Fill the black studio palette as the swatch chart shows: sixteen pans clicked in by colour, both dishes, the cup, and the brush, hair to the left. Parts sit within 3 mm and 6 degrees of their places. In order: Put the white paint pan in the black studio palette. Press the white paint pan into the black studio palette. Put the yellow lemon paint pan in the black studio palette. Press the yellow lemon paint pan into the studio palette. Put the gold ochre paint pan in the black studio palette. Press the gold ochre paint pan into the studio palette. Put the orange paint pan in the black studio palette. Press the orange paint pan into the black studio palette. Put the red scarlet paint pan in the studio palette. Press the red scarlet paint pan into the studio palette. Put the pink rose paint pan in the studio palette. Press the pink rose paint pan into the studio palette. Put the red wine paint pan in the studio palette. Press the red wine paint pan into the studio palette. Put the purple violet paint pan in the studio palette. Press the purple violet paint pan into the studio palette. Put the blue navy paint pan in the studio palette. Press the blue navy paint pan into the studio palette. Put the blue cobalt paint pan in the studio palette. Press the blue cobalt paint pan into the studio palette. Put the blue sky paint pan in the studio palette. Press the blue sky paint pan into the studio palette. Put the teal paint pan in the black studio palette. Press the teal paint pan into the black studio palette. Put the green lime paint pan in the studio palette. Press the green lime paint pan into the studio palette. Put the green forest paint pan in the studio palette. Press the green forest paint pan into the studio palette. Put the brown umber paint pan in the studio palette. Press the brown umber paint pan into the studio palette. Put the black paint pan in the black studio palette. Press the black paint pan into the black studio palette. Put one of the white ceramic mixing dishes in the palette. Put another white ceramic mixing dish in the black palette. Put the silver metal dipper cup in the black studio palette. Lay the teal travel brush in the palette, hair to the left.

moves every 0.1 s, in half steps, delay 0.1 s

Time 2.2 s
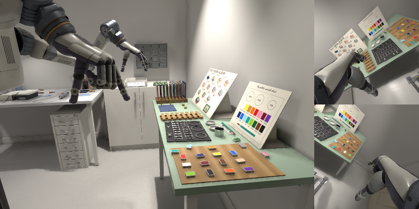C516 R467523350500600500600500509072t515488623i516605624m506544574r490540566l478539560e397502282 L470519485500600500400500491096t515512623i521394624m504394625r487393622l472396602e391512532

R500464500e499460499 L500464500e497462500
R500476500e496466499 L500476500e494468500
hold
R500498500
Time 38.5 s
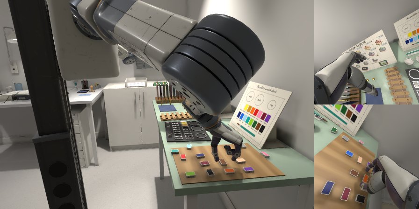C516 R555588383500600500600500500025t515519624i515575625m506544574r490541566l479539559e515505308 L541513526500600500406500466096t515512623i521394624m504394625r487393622l472396602e453503552

R503520491
hold
hold
hold
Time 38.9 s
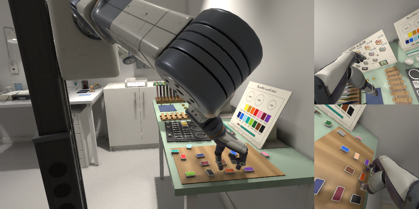C516 R556592379500600500600500500025t515519624i515575625m506544574r490541566l479539559e514505307 L542513526500600500406500466096t515512623i521394624m504394625r487393622l472396602e453503552

R501512501499498499500t500503500i500498500
R503522500t501507499i501493499m500500498r500500498l500501499
R501518501t500502500i500498500m500499500r500499500l500501500
Rt500505499i500494499m500500499r500500499l500500499
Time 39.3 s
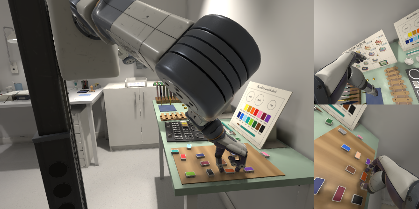C516 R556595379500600499600500501019t515523624i515571625m506544573r490541565l479539559e514506308 L541513526500600500406500466096t515512623i521394624m504394625r487393622l472396602e453503552

R500502500t499500500i499500500m500500501r500500501l500500501
Rt500499500i500501500
Rt500503501i500497501
Rt500500501i500500501
Rt500505499i500495499m500500499r500500499l500500499
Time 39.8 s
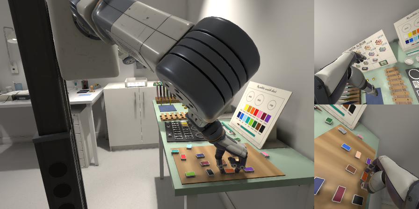C516 R556595379500600500600500501019t515523624i515571625m506543574r490540566l478539559e514506308 L541513526500600500406500466096t515512623i521394624m504394625r487393622l472396602e453503552

R500500500t500510498i501490498m500500497r500500497l501500497
R500498500
R500484503m500500497r500500497
R498468511m500500497r500500497l501500498
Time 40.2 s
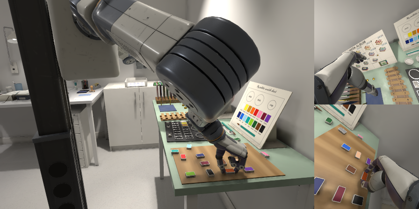C516 R556595379500600500600500501014t515527624i515567625m506543571r490540564l479539557e514506308 L541513526500600500406500466096t515512623i521394624m504394625r487393622l472396602e453503552

R490464540t501508498m500500497l500500498
R483470571m500500497r500500497l500500498e528524537
R477482596m500500497r500500497l500500498e539540558
R474492604e540552575
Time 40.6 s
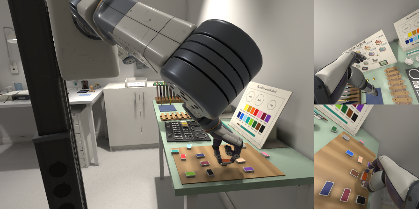C516 R554589387501600500600499501014t515527624i515567625m506543568r490540561l479539555e517508311 L541513526500600500406500466096t515512623i521394624m504394625r487393622l472396602e453503552

R473500609m500500497r500501497l500501498e534558584
R474500607e530558591
R473500609e526554595
R472500607m500501498r499501499l500501499e521550601
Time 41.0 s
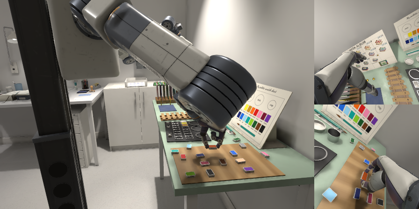C516 R549588409500600500600500501014t515527624i515567625m506544564r491541557l479540552e524519328 L542513526500600500406500466096t515512623i521394624m504394625r487393622l472396602e453503552

R472500607e514544603
R472502607e510538604
R473502609m500501500r500502499l500501499e506532609
R473500609e498528608
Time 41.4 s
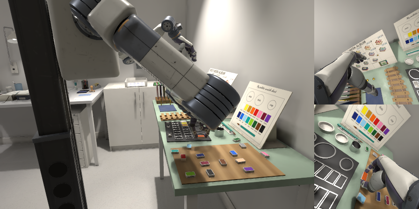C516 R543588432500600499600500501014t515527624i515567625m506545563r490542557l478541552e528529350 L542513526500600500406500466096t515512623i521394624m504394625r487393622l472396602e453503552

R473500609e493522608
R473500606e488516607
R474502601e483512601
R475506594e479508593
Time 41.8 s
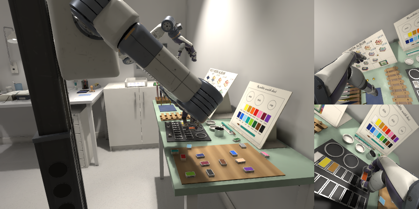C516 R537588455500600499600500501014t515527624i515567625m506545563r490543556l478542551e527533373 L541513526500600500406500466096t515512623i521394624m504394625r487393622l472396602e453503552

R483514566
R490520537
R496516513
hold
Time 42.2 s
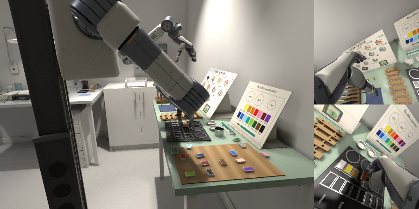C516 R534591470500600499600500501014t515527624i515567625m506545563r490543556l478542551e523535388 L541513526500600500406500466096t515512623i521394624m504394625r487393622l472396602e453503552

hold
hold
R501502501
R501506501501502501500
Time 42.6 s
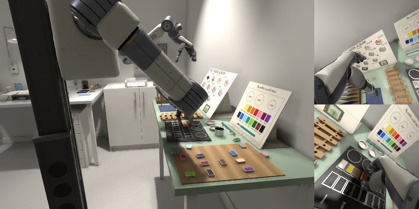C516 R534591470500600499600500501014t515527624i515567625m506545563r490543556l478542551e522535388 L541513526500600500406500466096t515512623i521394624m504394625r487393622l472396602e453503552

R500510500
R500514500500502500500
hold
hold
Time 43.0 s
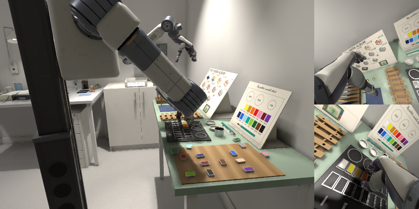C516 R534594470500600500600500500014t515527624i515567625m506545563r490543556l478542551e521536388 L541513526500600500406500466096t515512623i521394624m504394625r487393622l472396602e453503552

hold
Rt501504499i501496499
R500498500t500499500i500499500
Rt500498500i500502500
R500494500t500496500i500504500
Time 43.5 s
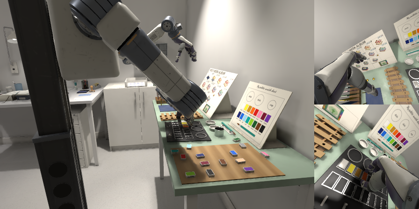C516 R534594470500600500600500500015t515526624i515568625m506545563r490543556l478542551e521536388 L541513526500600500406500466096t515512623i521394624m504394625r487393622l472396602e453503552

R500488500t500494500i500507500m500499503r500499502l500499501
R496482499t500494500m500499506r500496504l501497503
R484486499i500503500r500499505l500499504
R473492500m500500506r500499503l501498504
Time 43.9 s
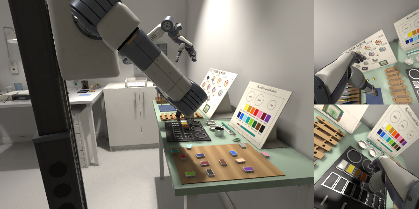C516 R533591470500600500600500500024t515521624i515574626m506544566r490542558l478541552e522536388 L541513526500600500406500466096t515512623i521394624m504394625r487393622l472396602e453503552

R469500498m500500505r500501505l501499506
R473506500m500499505l501499504
R484512499
R494518500r500500502l500500501e499500501
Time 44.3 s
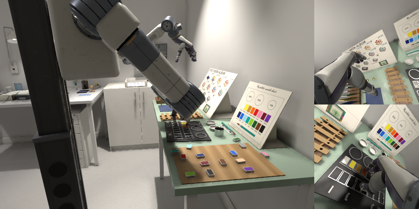C516 R528591470500600500600500500026t515519624i515575625m506544573r490541563l479539558e520537388 L541513526500600500406500466096t515512623i521394624m504394625r487393622l472396602e453503552

R500520500l500500501
R499524499r500499501
R499524499r500499501
hold
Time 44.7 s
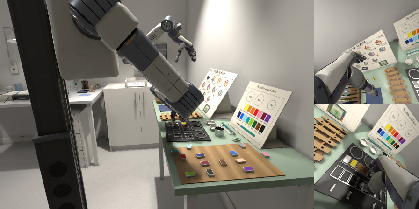C516 R527592470502600501600498499025t515519624i515574625m506543574r490541565l479539559e520537389 L541512525500600500406500466096t515512623i521394624m504394625r487393622l472396602e453503552

hold
R499504499i501501501
R498486496497498506500
R501476490499490504500
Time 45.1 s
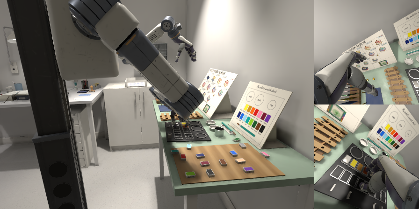C516 R527592470502600500600498499025t515519624i515575625m506543574r490540566l479539559e520537389 L541513526500600500406500466096t515512623i521394624m504394625r487393622l472396602e453503552

R499472480500482503500
R496480461500472503500
R495488446500466500500e534480425
R496496439500464500500e534476417
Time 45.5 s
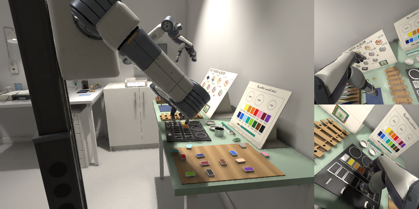C516 R526587466500600500599500512025t515519624i515575626m506543574r490540566l479539559e524535382 L541513526500600500406500466096t515512623i521394624m504394625r487393622l472396602e453503552

R496500439500462500500e528474414
R496500439500462500500e524472413
R496498439500462500500e519468414
R493500439500464503500e514464415
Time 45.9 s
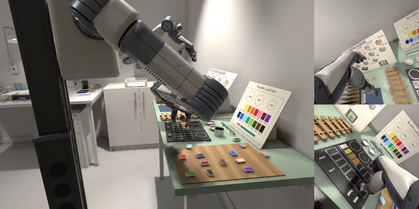C516 R526587453501600500592499538025t515519624i515575626m506543574r490540566l479539559e530530364 L542513526500600500406500466096t515512623i521394624m504394625r487393622l472396602e453503552

R495500441500464503500e510460416
R495502441500462500500e505458418
R495502441500462500500e504456419
R496500439501464501500e500452421
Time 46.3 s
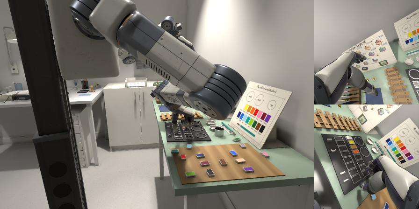C516 R525587440501600500579500562025t515519624i515575626m506543574r490540566l479539559e532522347 L541513526500600500406500466096t515512623i521394624m504394625r487393622l472396602e453503552

R495500438501464501500
R495500441500462500500
R495502441499462501500
R496500439499462501500
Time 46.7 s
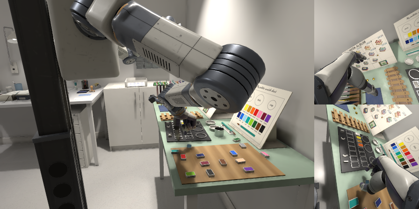C516 R523587427501600500559499581025t515519624i515575626m506543574r490540566l479539559e531512331 L541513526500600500406500466096t515512623i521394624m504394625r487393622l472396602e453503552

R496500439501464501500
R496502439501464501500
R496504439500464500500
R495508441500462500500e497440470
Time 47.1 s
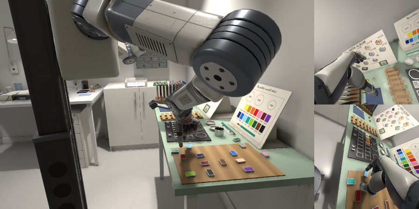C516 R522587415500600501535499594025t515519624i515575626m506543574r490540566l479539559e528501318 L541513526500600500406500466096t515512623i521394624m504394625r487393622l472396602e453503552

R495512446499464501500e507444487
R499522460499468501500
R499528477499476501500
R500520492500486500500
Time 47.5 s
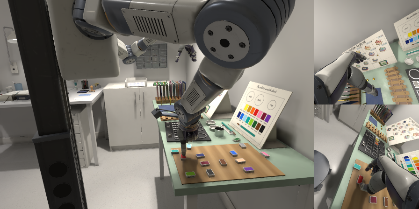C516 R522589404500600500510500600025t515519624i515575626m506543574r490540566l479539559e528491315 L541513526500600500406500466096t515512623i521394624m504394625r487393622l472396602e453503552

R500508497
hold
hold
R500512500499500501500i499499500
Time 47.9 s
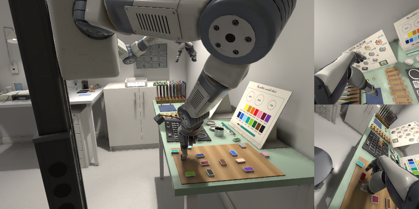C516 R522592402500600501503499600025t515519624i515575626m506543574r490540566l479539559e529490316 L541513526500600500406500466096t515512623i521394624m504394625r487393622l472396602e453503552

R500522500t500504500i500495499m500500499r500500499l500500499
R500518500t500503501i500497500m500501500r499500500l501500500
R500506500t500504500i500496499r500500499
Rt500499500i500501500m500500501r500500501l500500501
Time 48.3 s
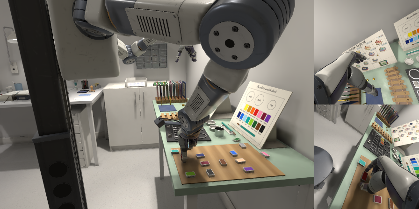C516 R521595402499600500503500600021t515521624i515572625m506543573r490540565l479539559e530492317 L542513526500600500406500466096t515512623i521394624m504394625r487393622l472396602e453503552

Rt500500499i499500500
Rt500505500i500496500
Rt500501500i500499500
Rt501506499i501495499m500500498r500500498l500500498
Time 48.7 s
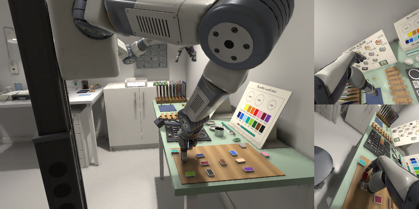C516 R521595402499600500503500600020t515522624i515571625m507543574r490540566l479539560e530492317 L541513526500600500406500466096t515512623i521394624m504394625r487393622l472396602e453503552

Rt500504500i500496500m499500500r500500499l501500500
Rt500503500i500497500r499500500
Rt500499500i500501500m500500501r500500501
Rt500504499i500496499m500500499r500500499l500501499
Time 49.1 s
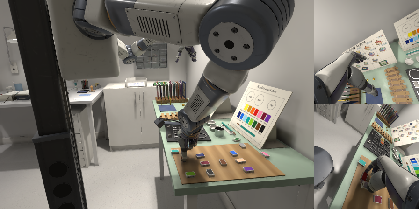C516 R521595402499600500503500600015t515526624i515568625m506543574r490540565l479539559e530492317 L541513526500600500406500466096t515512623i521394624m504394625r487393622l472396602e453503552

Rt501506498i501494498m501500497r500500497l500500497
R500498500500502500500l501500497
R500484503500506500500t501507499i501493499m500500497r500500497l501500497
R500472508500514500500t500507499m500500497r500500497
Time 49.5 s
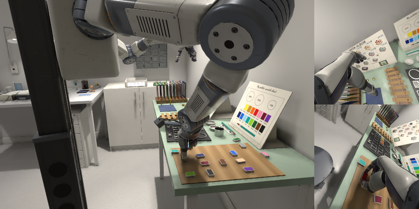C516 R521595402499600500504500600014t515526624i516568624m507543571r490540563l479539557e529492317 L541513526500600500406500466096t515512623i521394624m504394625r487393622l472396602e453503552

R504468523499524499500m500500497l500500498
R507472539499532499500m500500497r500500497l500500498
R512482549500536500500
R512490555500538500500t501508499i501492499m500500497r500501497l500501498
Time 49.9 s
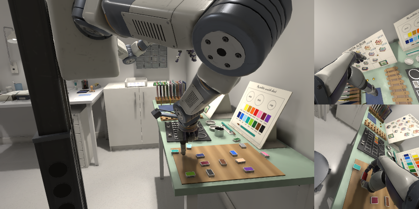C516 R522589407500600499520501598014t515527624i516568625m507543568r490540560l479539555e527495315 L541513526500600500406500466096t515512623i521394624m504394625r487393622l472396602e453503552

R511496556500538500500
R512498558501538499500
R512500555501538499500i500492498m500501498r500501498l500501498e513548550
R511500556500538500500
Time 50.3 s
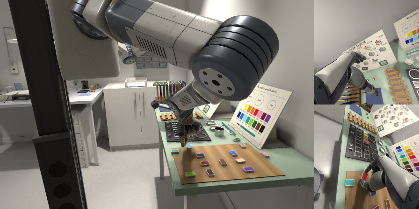C516 R525588418499600500546501589013t515527624i516568626m507543565r490541558l478540553e528506322 L542513526500600500406500466096t515512623i521394624m504394625r487393622l472396602e453503552

R512498558499538499500
R511500556499538499500m500501499r500501499l500501499
R512500555501538499500
R511500556501538499500
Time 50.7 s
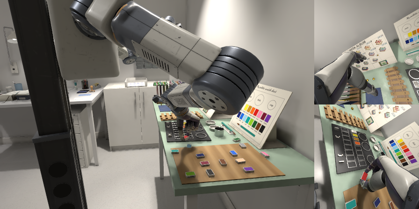C516 R527588430499600499569501573014t515527624i515567625m507544563r490542556l478541551e531516334 L542513526500600500406500466096t515512623i521394624m504394625r487393622l472396602e453503552

R511500556499538499500
R511500556499538499500e502538581
R511500556500536500500e500532579
R513500556500536500500e495530579
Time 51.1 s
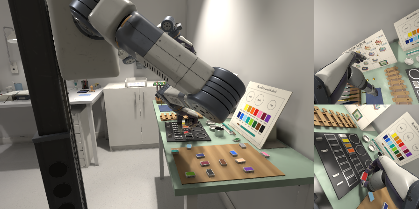C516 R529588442499600500586501551014t515527624i515567625m507545563r490542556l478542551e531525350 L541513526500600500406500466096t515512623i521394624m504394625r487393622l472396602e453503552

R511500556500538500500e488530581
R509502555499538499500
R511504556499538499500t500508498r499501500
R511506553499536499500
